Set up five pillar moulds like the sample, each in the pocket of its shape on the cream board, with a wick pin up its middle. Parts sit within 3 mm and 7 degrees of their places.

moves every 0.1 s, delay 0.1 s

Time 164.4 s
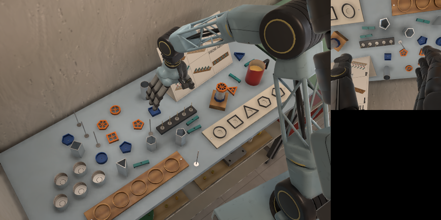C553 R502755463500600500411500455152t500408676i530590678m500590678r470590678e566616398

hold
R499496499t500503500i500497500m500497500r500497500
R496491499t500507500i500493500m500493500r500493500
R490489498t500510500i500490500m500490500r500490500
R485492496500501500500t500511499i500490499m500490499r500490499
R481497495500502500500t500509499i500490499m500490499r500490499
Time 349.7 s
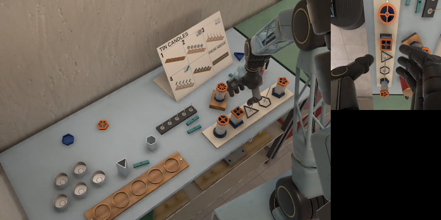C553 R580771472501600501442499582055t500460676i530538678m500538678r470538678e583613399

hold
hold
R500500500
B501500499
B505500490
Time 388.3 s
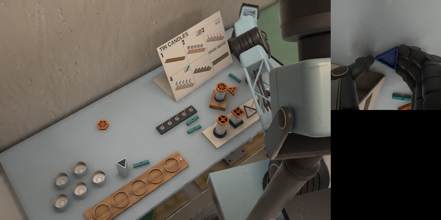C553 R600821586500600500580500440051t500462676i530535678m500536678r470536678e576709481

Ri500498500r500498500
hold
Rm500498500
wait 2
R500491499
R500480498500501500500
R500465493
R500457486
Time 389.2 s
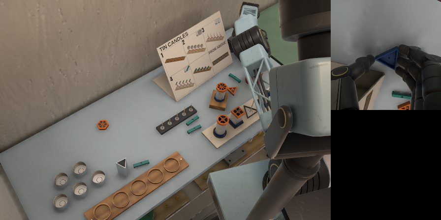C553 R600816585500600500579500439050t500462676i530535678m500535678r470535678e574703480

R499454476
R499455467500501500500
R499460460500502500500
R499465455499503500500e477447473
R499471451499504499500
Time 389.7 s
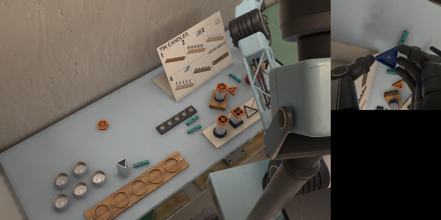C553 R600797573500600501579501438050t500462676i530535678m500535678r470535678e567680472

R499474449499505499500
R499477446499506500500
R500480445498507500500
R499483445498507500500
R498485445499507499500
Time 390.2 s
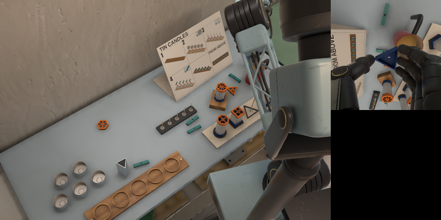C553 R599784547500600501573501432050t500462676i530535678m500535678r470535678e558655456

R499486444499507499500
R499486444499507500500
R499488444499507500500
R499489444499507500500
R499491443499506499500
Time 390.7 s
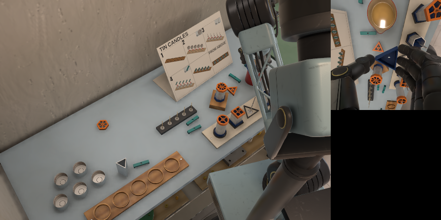C553 R597778519500600501564501423050t500462676i530535678m500535678r470535678e554636439

R499493444499505500500
R499498446499504500500e498479470
R499504451e499485476
R499512466e499494489
R500515482e500501501
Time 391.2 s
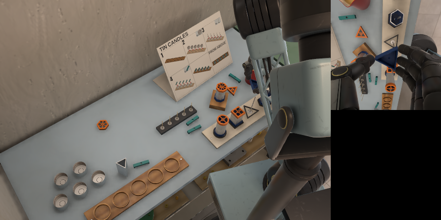C553 R596776489500600501558501419050t500462676i530535678m500535678r470535678e554623421

R501511494e499504506
R500505499e499503504
Re499501501
hold
hold
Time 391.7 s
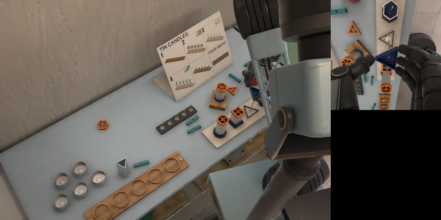C553 R596780486500600501558501419050t500462676i530535678m500535678r470535678e554624423

hold
R503504502499500500500
R506509504
R507514504
R506516503499500500500
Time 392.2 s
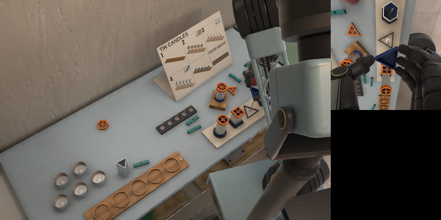C553 R598782487500600500558500419050t500462676i530535678m500535678r470535678e554626425

R503514501
R502511501
R500509500
R500510499
R500517500
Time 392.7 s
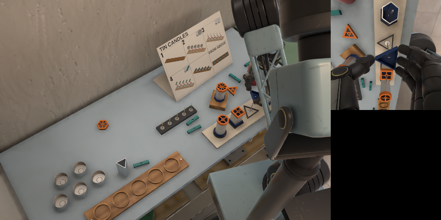C553 R599788488500600499558499419050t500462676i530535678m500535678r470535678e554630431

R500526500
R500533500
R501537500
R501538500
R501537500
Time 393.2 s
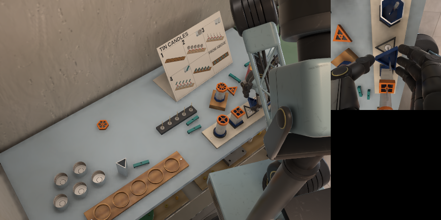C553 R599803488500600498558499419050t500462676i530535678m500535678r470535678e556637440

R500531500
R500523500
R500512500
hold
hold
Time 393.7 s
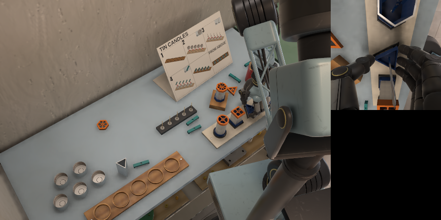C553 R599815488500600499558499419050t500462676i530535678m500535678r470535678e559645449

R500499500
hold
R500502500
R500505500
R499506499
R499504500
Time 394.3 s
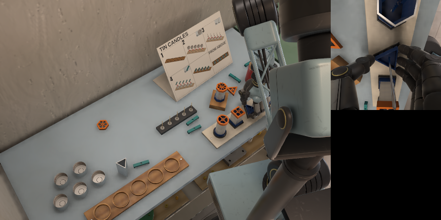C553 R599816488500600499558499419050t500462676i530535678m500535678r470535678e560646450

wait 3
Rt500501500i500499500m500499500r500499500
Rt500501500i500499500m500499500r500499500
Rt500499500i500501500m500501500r500501500
Rt500499500
Rt500498500i500502500m500502500r500502500
Ri500502500m500502500r500502500
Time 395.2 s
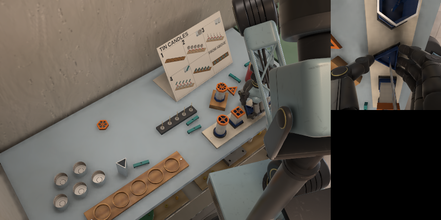C553 R598817488500600499558499419052t500461676i530536678m500536678r470536678e560646451

Rt500496500i500504500m500504500r500504500
Ri500504500
Rr500503500
hold
Rm500501500
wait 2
R500490499
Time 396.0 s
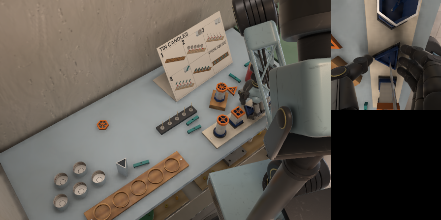C553 R598817488500600499558499419060t500457676i530540678m500540678r470541678e560646451

R499478499t500502500i500498500m500499500r500498500
R496462496t500503500
R491453492t500509498i500495499m500496499r500496499
R483449486500499500500t500501500i500499500m500499500r500499500
R475452479500497500500
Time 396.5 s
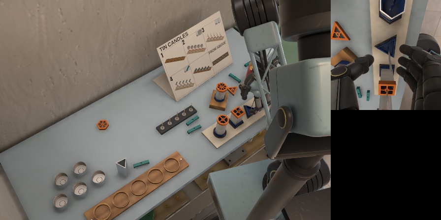C553 R596801486500600499558499419054t500462675i530537678m500538677r470538678e557637441

R467459473500495500500
R461467468500492500500
R457476465499489499500
R454484464499485499500
R451491464499482500500
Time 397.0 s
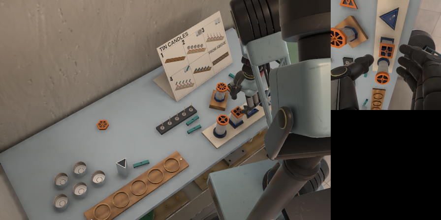C553 R578784471500600500568500427056t500460676i530538678m500539678r470539678e550621415

R451495464499479501500
R450498465499477500500
R449501466500475500500
R448503467500473500500
R449503468499471501500
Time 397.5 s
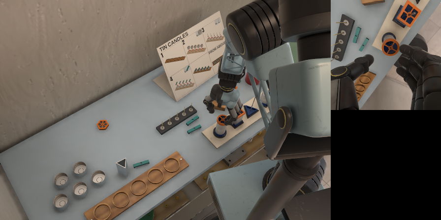C553 R553783454501600500591499459056t500460676i530538678m500539678r470539678e546614397

R448503469499470501500
R447503469499469501500
R447503470500469501500
R446503471500469501500
R446504473500470501500
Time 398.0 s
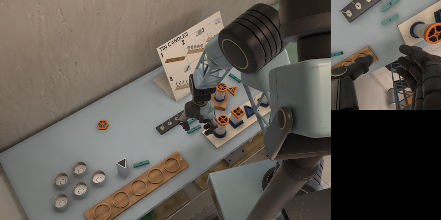C553 R526784439501600500599499511056t500460676i530538678m500539678r470539678e541614387

R445504473499470501500
R445503475499472501500
R445503475500473501500
R445503476500474501500
R444504477500476500500
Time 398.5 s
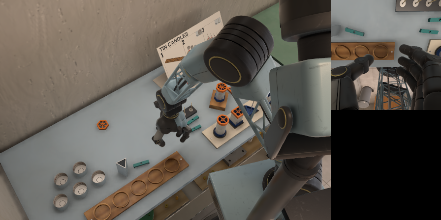C553 R498786427501600500581499558056t500460676i530538678m500539678r470539678e533617381

R444505479499479500500
R443507479499481501500
R443508481500484501500
R444510482500488501500
R446514483500492501500
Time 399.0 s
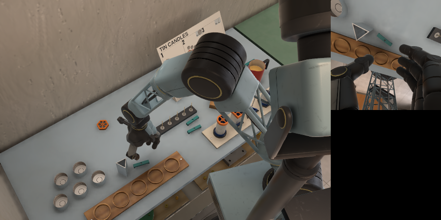C553 R469789417501600500557499582056t500460676i530538678m500539678r470539678e520624376

R452518486500495501500
R467520491500497501500
R482519495
R494513499
hold
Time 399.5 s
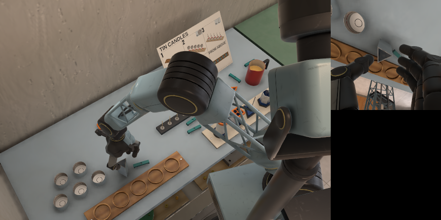C553 R451799412501600500551499586056t500460676i530538678m500539678r470539678e506636374

hold
R501499500
hold
R501503500t500503500i500497500m500497500r500497500
R501510500t500502500i500499500m500499500r500499500
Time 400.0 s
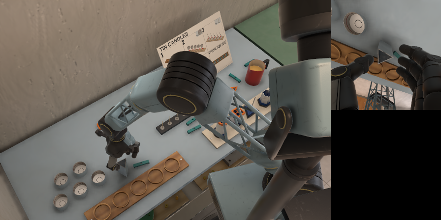C553 R451799412500600500551500586056t500460676i530538678m500539678r470539678e506636375

R501518500t500505499i500497499m500498500r500498499
R501524500t500501500i500499500m500498500r500498500
R501525500t500502500i500499500m500499500r500499500
R501522499t500504500i500497500m500498500r500498500
R500515499t500500501i500500501m500500501r500501500
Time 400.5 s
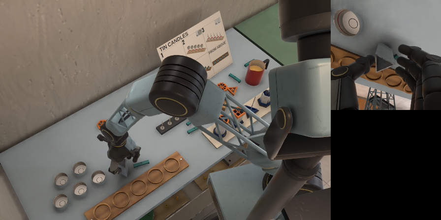C553 R452809412500600500551500586050t500463675i530536678m500536678r470536678e502641377

Rt500499500i500501500m500499500r500499500
Ri500501500
hold
Rt500504500i500495500m500497500r500498500
Rm500495500r500496500
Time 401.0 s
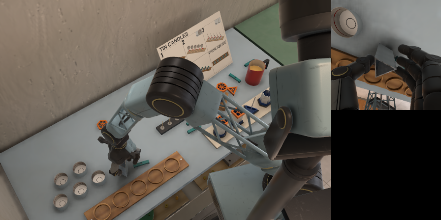C553 R452811411500600500551500586049t500463676i530535678m500535678r470535678e500643378

Ri500495500r500496500
Rt500505500i500495500m500495500r500496500
Rm500496500r500496500
Rt500501500i500499500m500499500r500501500
Rt500503499i500500499r500499500
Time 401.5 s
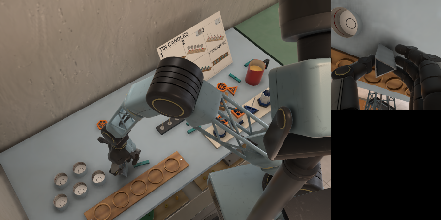C553 R452811411500600500551500586039t500468676i530528678m500530678r470530678e500643378

Ri500500499m500498499
Rt500505499i500498500m500496500r500498500
Ri500498500m500496499
hold
Rm500495499r500499500
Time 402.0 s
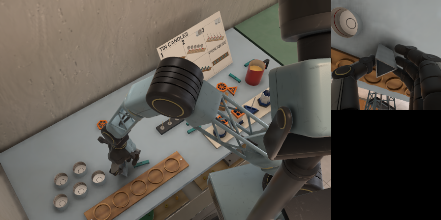C553 R452811411500600500551500586038t500470675i530527678m500531678r470529678e500643378

Ri500499500r500499500
R501499501
R502491501
R505482503
R515471508500499500500
R527467514
R538467521500498500500
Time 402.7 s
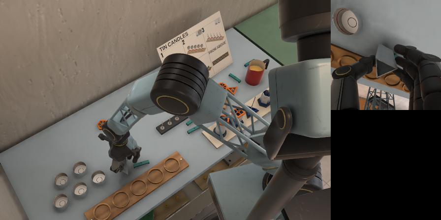C553 R454805413500600500551500586038t500469675i530526678m500531678r470528678e504639377

R544471524500496500500
R547476526499494500500
R548480526499493499500
R550483527500491499500
R550484527500490499500
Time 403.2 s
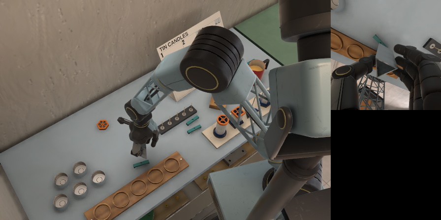C553 R475792424499600500544500590038t500470675i530526678m500531678r470528678e522625384

R550485527500488499500
R550486528500487499500
R550487527500486499500
R551487527500486500500
R551487528500485500500
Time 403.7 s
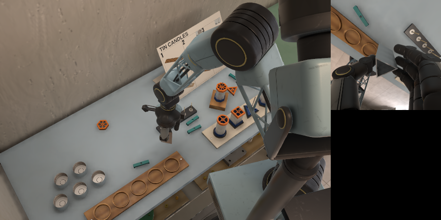C553 R501784437500600500524500597038t500470675i530526678m500531678r470528678e540616393

R551487528500485499500
R550487527500484499500
R550487527500484499500e530492508
R551487528500484500500e529493507
R551487528500484500500e529494506
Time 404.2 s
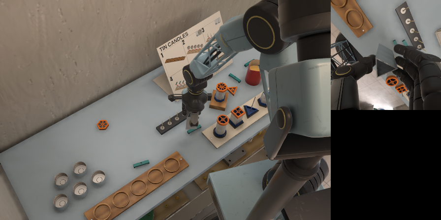C553 R526778450500600500497500600038t500470675i530526678m500531678r470528678e558611399

R550488527500484499500e529495506
R550487527500485499500e528496505
R550488527500485499500
R551488527500486500500
R551488528500487500500
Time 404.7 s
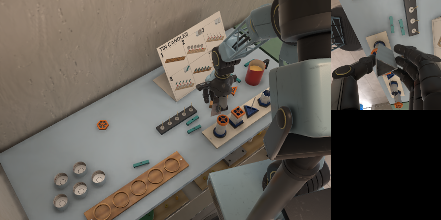C553 R552772464500600500470500595038t500470675i530526678m500531678r470528678e573608401

R551488528500488499500
R550489527500489499500
R550490527500490499500
R551492527500492500500
R551495528501493500500
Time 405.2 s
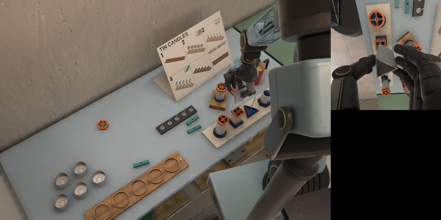C553 R578766477500600500450500587038t500470675i530526678m500531678r470528678e584608405

R549500527501495499500
R545505524500497499500
R531512517
R517515509
R506511502
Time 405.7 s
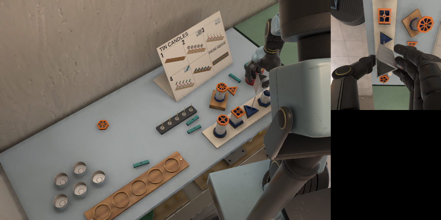C553 R600767489499600499444500583038t500470675i530526678m500531678r470528678e593611414

R501504500
hold
hold
R497503498501500500500
R495508497
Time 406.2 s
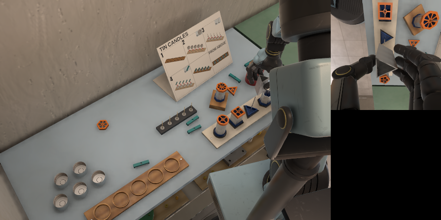C553 R602770490500600500444500583038t500470675i530526678m500531678r470528678e593613416

R494513496501499501500
R494518496501499501500
R497524497501500501500
R499530498
R500535500
